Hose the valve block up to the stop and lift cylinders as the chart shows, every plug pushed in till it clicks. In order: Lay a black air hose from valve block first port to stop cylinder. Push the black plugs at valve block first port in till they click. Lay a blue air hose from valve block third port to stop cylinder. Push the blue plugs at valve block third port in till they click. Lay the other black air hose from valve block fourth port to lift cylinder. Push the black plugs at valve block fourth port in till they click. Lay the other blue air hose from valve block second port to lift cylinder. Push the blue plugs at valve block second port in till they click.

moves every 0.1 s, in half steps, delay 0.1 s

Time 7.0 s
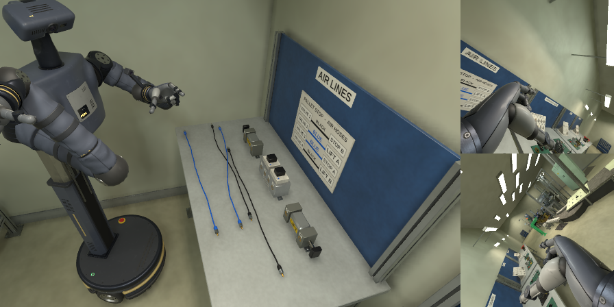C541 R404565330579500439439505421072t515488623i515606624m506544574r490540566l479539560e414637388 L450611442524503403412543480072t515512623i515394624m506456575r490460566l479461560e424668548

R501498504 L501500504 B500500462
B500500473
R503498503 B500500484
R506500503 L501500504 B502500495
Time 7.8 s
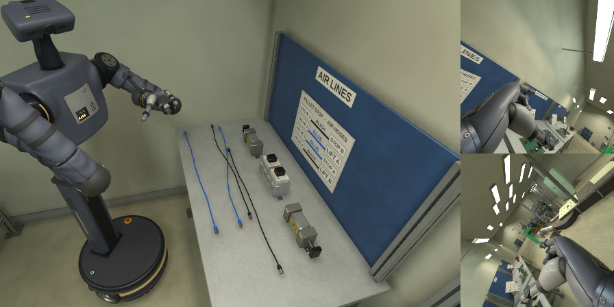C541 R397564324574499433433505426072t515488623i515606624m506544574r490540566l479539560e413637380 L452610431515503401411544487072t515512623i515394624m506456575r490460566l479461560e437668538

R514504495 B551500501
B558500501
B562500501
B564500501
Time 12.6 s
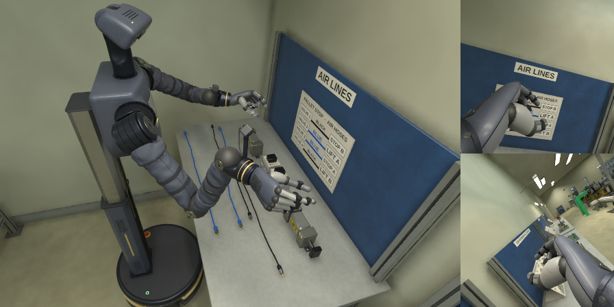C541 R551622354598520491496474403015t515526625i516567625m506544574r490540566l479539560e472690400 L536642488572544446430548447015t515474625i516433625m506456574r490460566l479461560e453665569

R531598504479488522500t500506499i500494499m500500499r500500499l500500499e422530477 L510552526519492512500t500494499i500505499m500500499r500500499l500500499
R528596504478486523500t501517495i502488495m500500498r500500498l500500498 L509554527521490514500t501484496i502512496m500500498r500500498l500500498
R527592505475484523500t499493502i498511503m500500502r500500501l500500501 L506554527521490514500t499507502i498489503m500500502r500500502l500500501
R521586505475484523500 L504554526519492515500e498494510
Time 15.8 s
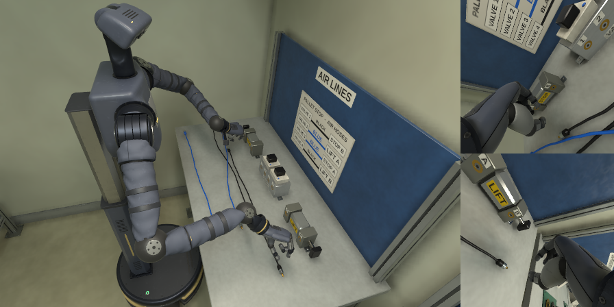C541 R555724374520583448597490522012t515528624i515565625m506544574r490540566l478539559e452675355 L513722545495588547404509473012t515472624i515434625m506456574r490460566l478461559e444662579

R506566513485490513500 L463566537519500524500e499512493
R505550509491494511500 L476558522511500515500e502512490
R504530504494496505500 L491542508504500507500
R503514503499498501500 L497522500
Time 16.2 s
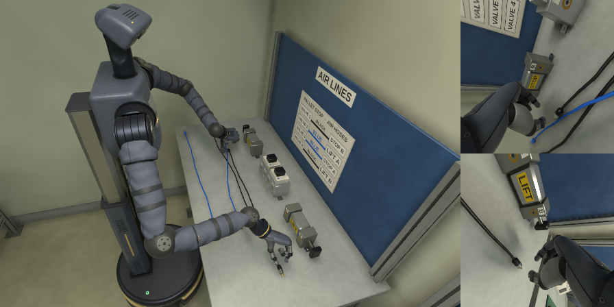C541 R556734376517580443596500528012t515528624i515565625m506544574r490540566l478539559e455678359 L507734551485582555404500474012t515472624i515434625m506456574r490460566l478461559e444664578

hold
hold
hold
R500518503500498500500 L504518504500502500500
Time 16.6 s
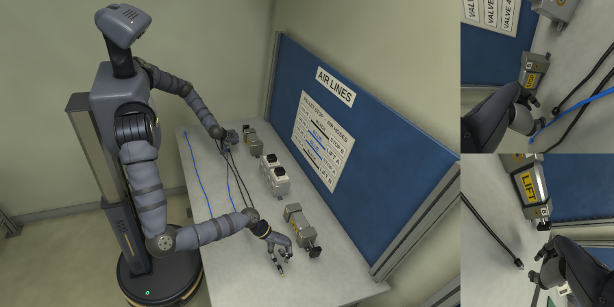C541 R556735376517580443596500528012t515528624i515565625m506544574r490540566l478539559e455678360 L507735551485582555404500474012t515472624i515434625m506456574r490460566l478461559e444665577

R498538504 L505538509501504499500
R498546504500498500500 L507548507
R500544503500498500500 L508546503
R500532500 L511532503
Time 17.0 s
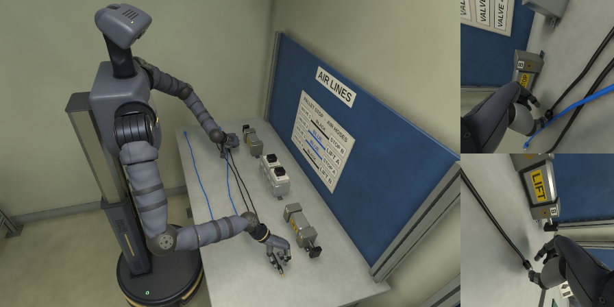C541 R556744376518580443595500530012t515528624i515565625m506544574r490540566l478539559e455681363 L509744552486582556403500475012t515472624i515434625m506456574r490460566l478461559e444668574

R500520500 L510518502
L504514504t504498500
Lt506497501
Lt508496501
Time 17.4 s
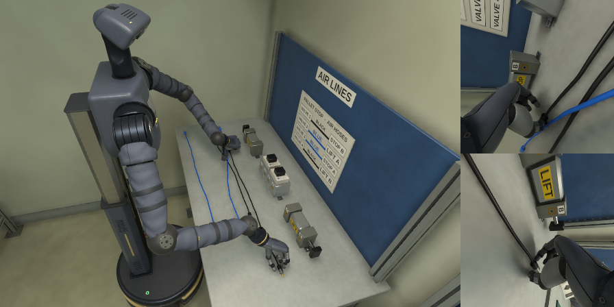C541 R556746376518580443595500530012t515528624i515565625m506544574r490540566l478539559e455682364 L510745552486582556403500475016t509476624i515434625m506456574r490460566l478461559e444669573

Rt500505500i500496500 Lt506499500i500504500
hold
Ri500495500 Li500505500
Rt500504500i501495500 Lt506499501i501505500
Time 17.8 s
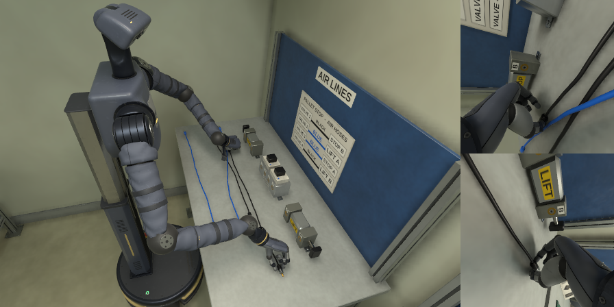C541 R556746376518580443595500530006t515532624i515562626m506544574r490540566l478539559e455682364 L510745552486582556403500475015t509477624i515438625m506456574r490460566l478461559e445669573

Rt500504500i500499500 Lt506500501i501505500
Rt501506498i501494498m500500499 Li501505500
Rt501513496i502486495m500500497r500500497l501500497 Li500505500
Rt502519493i503480492 Li500505500
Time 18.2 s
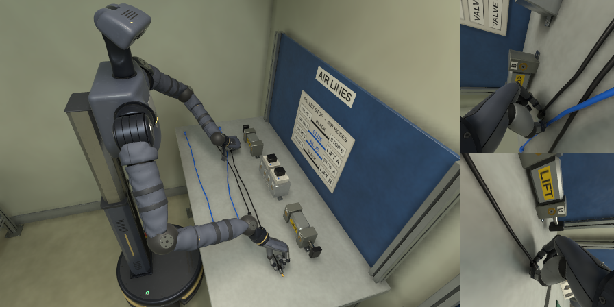C541 R556746376518580443595500530004t515533624i516560625m506544573r490540565l479539559e455682364 L510746552486582556403500475014t512479625i516444626m506456574r490460566l478461559e444669573

Rt502518493m500500497r500500497 Li501505500
Rt502519493i503481493m500500497r500500497l501500498 Li501505499
Rm500500497l501500498 Li501506499
Rm500500497r500500497l500500498 Lt503493499i500503499r500500499
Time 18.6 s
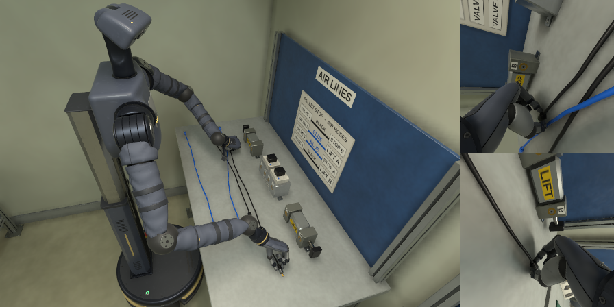C541 R556746376518580443595500530003t515534624i516559625m506544569r490540561l479539555e455682364 L510746552486582556403500475011t512479625i517450625m506456574r490460566l478461559e444669573

Rm500500497r500500497l500500498 Lt503485497i501509496m500500498r500500498l501500498
Lt504476495i503517493m500500497r500500497
Rm500500497r500501498l500501498 Lt505473494i504519491m500500497r500500497l501500497
Lm500500497r500500497
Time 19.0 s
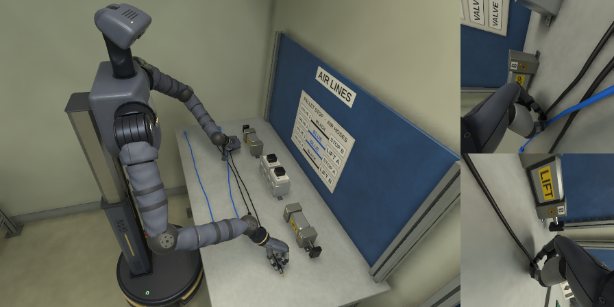C541 R556746376518580443595500530003t515534624i516559625m506544566r491540558l479540553e455682364 L510746552486582556403500475008t512478625i517454624m506456572r490460563l479461557e444669573

Rm500500497r499501498 Lt505472493i504519491m500500497r500500497l501500498
Lm500500497r500500497l500500498
Rm500501498r499501499l500501499 Li504520490m500500497r500500497l500500498
hold
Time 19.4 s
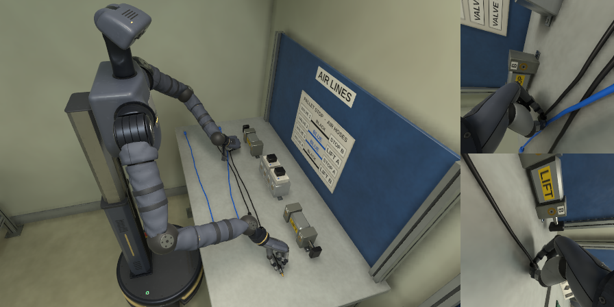C541 R556746376518580443595500530003t515534624i516559625m506545563r490541557l479541552e455682364 L510746552486582556403500475007t511477625i517453624m506456568r491460560l479461554e444669573

Lm500500497r500499497l500499498
Rr500502499l500501499
Lm500500497l500499498
Lm500499498r499499499
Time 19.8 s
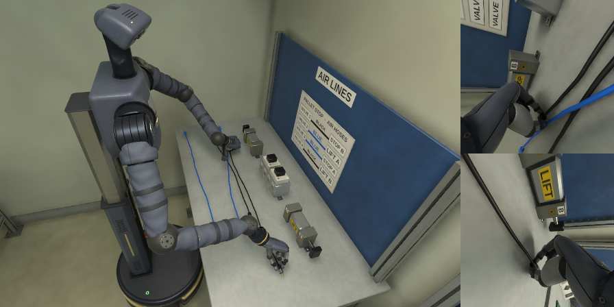C541 R556746376518580443595500530004t515534624i516559625m507545563r490543556l478542551e455682364 L510746552486582556403500475007t511477625i517453624m506456565r491459557l479459552e444669573

R500494503500498500500 L500496503500504500500
R501482507500492500500 L500484503500508500500
R501468510500486500500 L503470503499514499500t506473493m500500499r500499499l500499499e496476525
R502460511500480500500e506466462 L503460500499520499500
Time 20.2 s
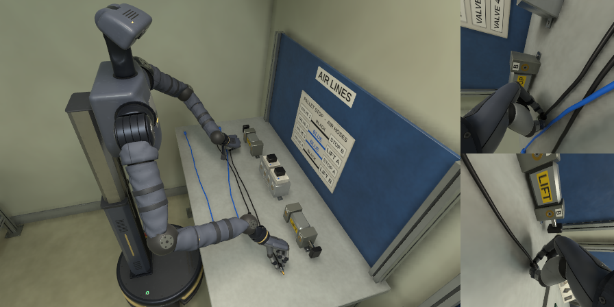C541 R556743378521580444594500535004t515534624i516559625m507545563r490543556l478542550e455680362 L510743553490582556402501481007t511476625i517452624m506455563r490458556l478459551e444666576

R504456516500472500500 L506454500500528500500
R506454522500466500500 L508454500500534500500
R509456524501464501500 L510456502500538500500
R511462527501464501500 L511462503499538501500
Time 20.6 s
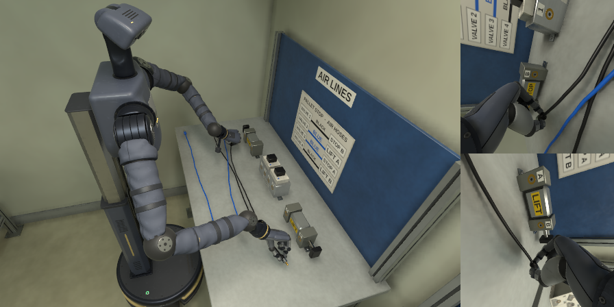C541 R558733382533580450583500556004t515534624i516559625m507545563r490543556l478542550e457670353 L513733553503582557400501505007t511476625i517452625m506455562r490458556l478458551e440659584

R511470530500462500500 L511470503499538501500
R510476534500462500500 L513476502500538500500
R505478547500464500500 L511480501500538500500
R498482566501462501500 L511484498500538500500e486464523
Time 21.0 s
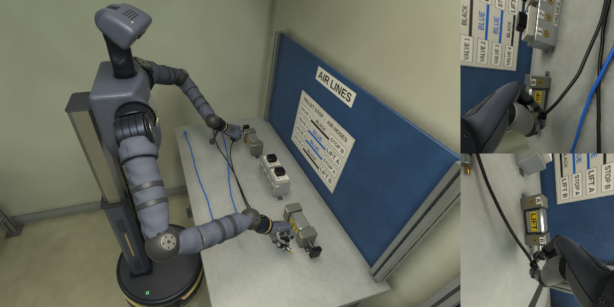C541 R561727391546580461564501576004t515534624i516559625m507545563r490543556l478542550e462662348 L516727553519582554405500533007t511476625i517452625m506455562r490458556l478458551e436652590

R490488585501462501500 L510488496500538500500
R486490597501464499500 L509490495499536499500
R480494605501468499500 L507492493497534500500
R475494606501470501500 L507494493499530501500
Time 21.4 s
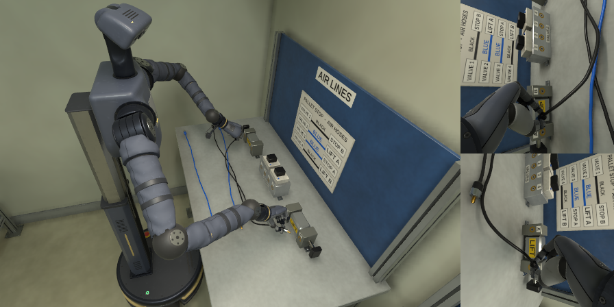C541 R558725411554580474542500591004t515534624i516559625m507545563r490543556l478542550e467661350 L518725551533582547418501557007t511476625i517452625m506455562r490458556l478458551e434646593

R474496605501472501500 L507498493500526500500
R475498604500474500500 L507498493500524500500
R474500605500476500500 L506498492500524500500
R472500606501476501500 L506500492500524500500
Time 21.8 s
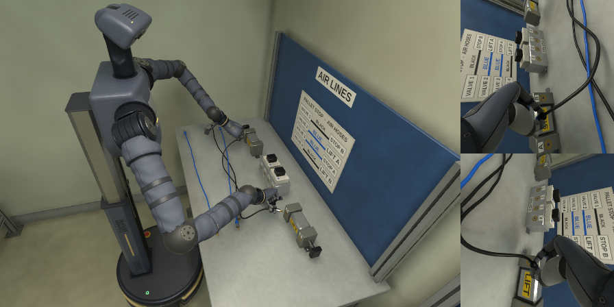C541 R553725434558580485523501597004t514534624i516559625m507545563r490543556l478542550e473666358 L520725549541582540430500571007t511476625i517452625m506455562r490458556l478458551e434643594

R471500605501478501500 L506500492499522501500
R471500605500478500500t504519493 L503502492499520501500
R471502605500478500500 L505502490500520500500
R473504604500478500500 L506504492500520500500
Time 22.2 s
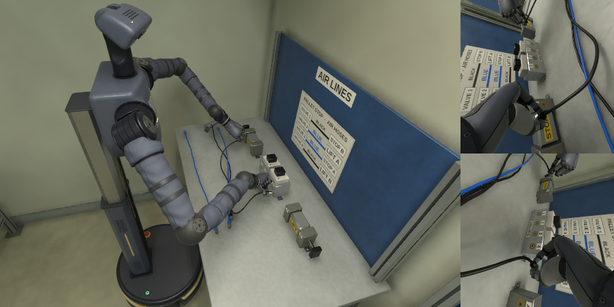C541 R547725458560580495507501600004t514534624i516559625m507545563r490543556l478542550e479672369 L521725547546582533442500582007t511476625i517452625m506455562r490458556l478458551e435640595

R473506604501478501500 L506506492500520500500
R474508605503478500500 L506508492500522500500
R475512604501480499500 L506512492499522501500
R475516604500478500500 L509514492499520501500
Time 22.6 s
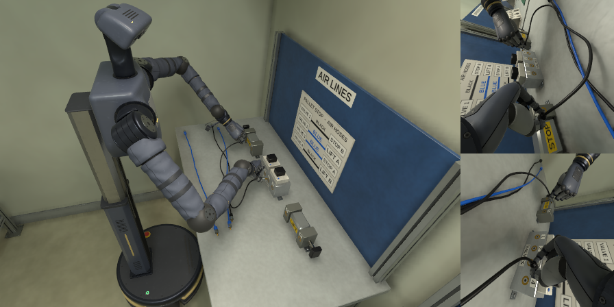C541 R541727481560580505491500600004t514534624i516559625m507545563r490543556l478542550e484676383 L523727545551582525456500590007t511476625i517452625m506455562r490458556l478458551e439638594

R477522602500478500500 L510524493500520500500
R483534600500478500500 L514534495500522500500
R489540577500482500500 L513540496500518500500
R498536545503488500500t505519493 L510538499500512500500
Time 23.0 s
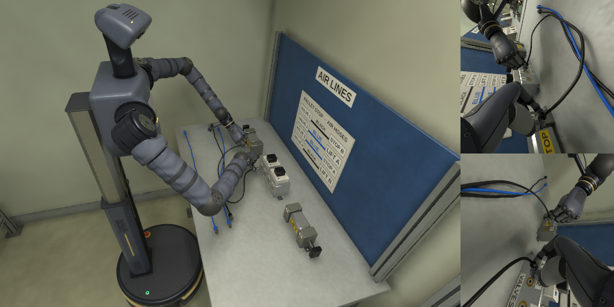C541 R538734502558580514475501597004t514534624i516559625m507545563r490543556l478542550e489677400 L526733544554582517470500595007t511476625i517452625m506455562r490458556l478458551e445639590

R502526517 L506528500
R501510501500498500500
R499500499
hold
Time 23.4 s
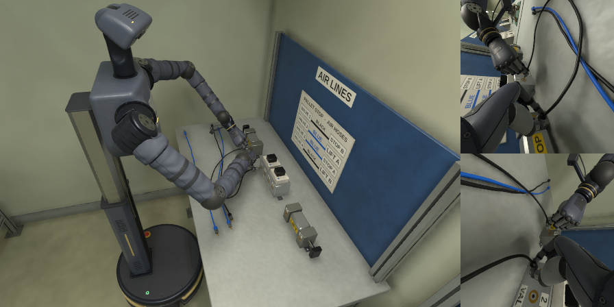C541 R538737504558580516472500596004t516534624i516559625m507545563r490543556l478542550e490677403 L527737544555582516472500596007t511476625i517452625m506455562r490458556l478458551e446642589

hold
hold
hold
hold
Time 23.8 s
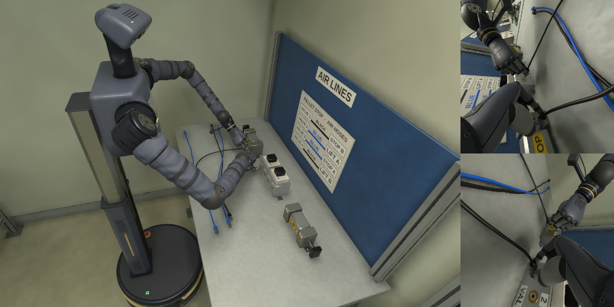C541 R538737504557580516472500596004t516534624i516559625m507545563r490543556l478542550e490677403 L527737544554582516472500596007t511476625i517452625m506455562r490458556l478458551e446642589

hold
hold
hold
hold
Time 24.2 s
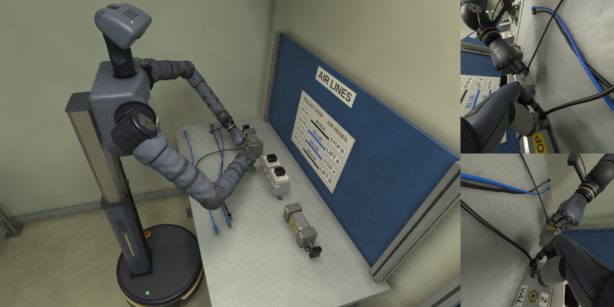C541 R538737504557580516473500596004t516534624i516559625m507545563r490543556l478542550e490677403 L527737544554582516472500596007t511476625i517452625m506455562r490458556l478458551e446642589

hold
hold
R500498506t501519493 L505496490
R499498511 L508494485
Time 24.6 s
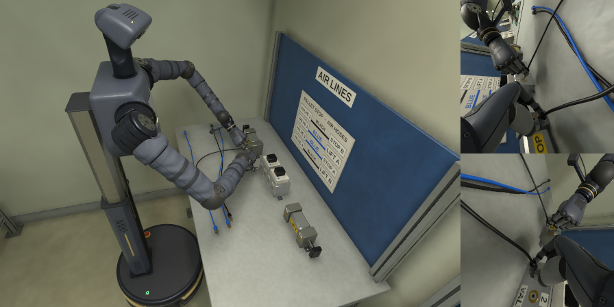C541 R538737504557580516473500596004t516534624i516559625m507545563r490543556l478542550e490677403 L527737543554582516472500596007t511476625i517452625m506455562r490458556l478458551e446642589

R504498510 L509496489
R508500503 L509498498
R510500502500498500500 L508500500500494497500
R510498502500494503500 L509500498502490496500
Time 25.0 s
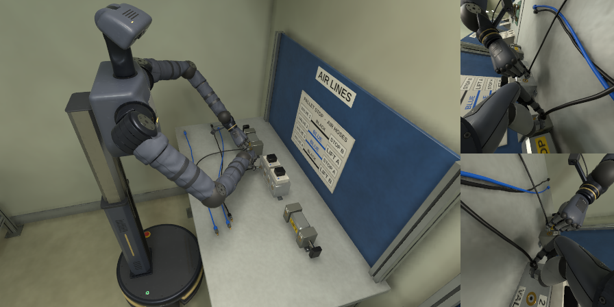C541 R539737506557580516472500596003t516534624i516560625m507545563r490543556l478542550e491676405 L529736542555582517470500595007t511476625i517452625m506455562r490458556l478458551e447642588

R510498499500492503500 L507502496502486496500
R511498498500492500500 L510500496502484496500
R511498498500496500500
hold
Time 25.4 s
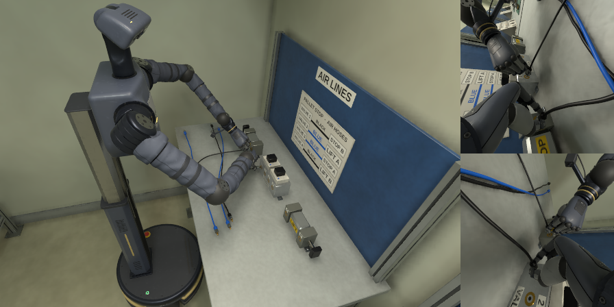C541 R540737506555581519467500594003t517534624i516559625m507545563r490543556l478542550e494673405 L530736541555580523461500592007t511476625i517452624m506455562r490458556l478458551e445647587

hold
hold
hold
hold
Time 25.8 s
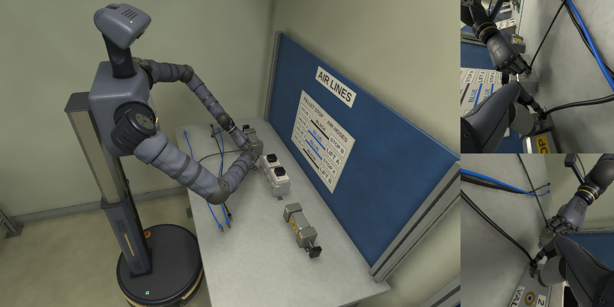C541 R540737506555581519467500594003t517534624i516559625m507545563r490543556l478542550e494673405 L530736541555580523461500592007t511476625i517452624m506455562r490458556l478458551e445647587

hold
hold
Rt500518494i504480492
Rt500523491i504476489 Lt506469490i505524487r500499500
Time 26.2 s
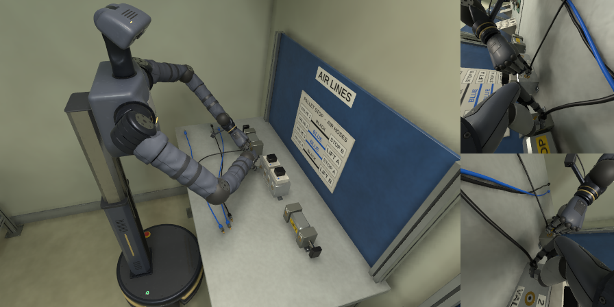C541 R540737506555581519467500594003t517534624i516559625m507545563r490543556l478542550e494673405 L530736541555580523461500592007t511476625i517452624m506455562r490458556l478458551e445647587

R510498496t501529487i505471485 L507502502t507463486i506530482
R510498496t501530487i503470485 L508502503t507462485i507531481
R513498499i502470484 L510500505t507461485
R517498501t504530487i504470485 L514500506t507462485
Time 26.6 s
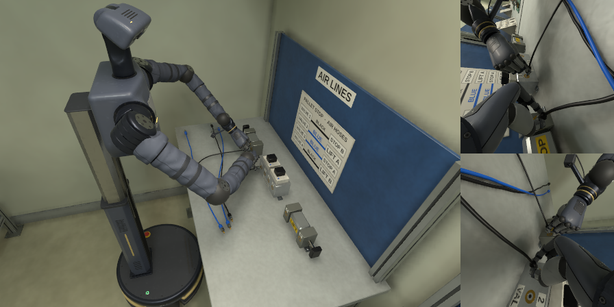C541 R540737505555581519467500594003t514534624i517558625m506545563r490543556l478542550e495673405 L530736542555580523461500592006t511475625i517453624m506455562r490457556l478458551e445647587

R521500502t505531486i505471485 L518500505
R524500503 L520500507
L520502507
L517504506500500500500
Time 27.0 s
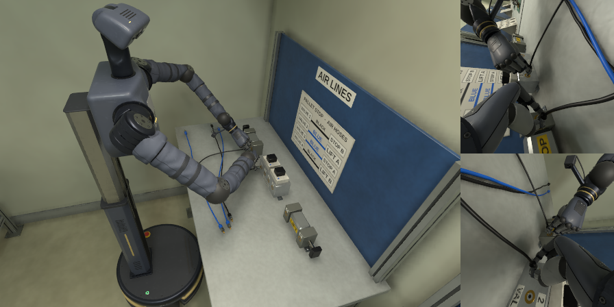C541 R540736505554582519467500594003t516534624i517558625m506545563r490543556l478542550e495672405 L531736542555581523461500592006t511475625i517453624m506455562r490457556l478458551e446646587

hold
hold
hold
hold
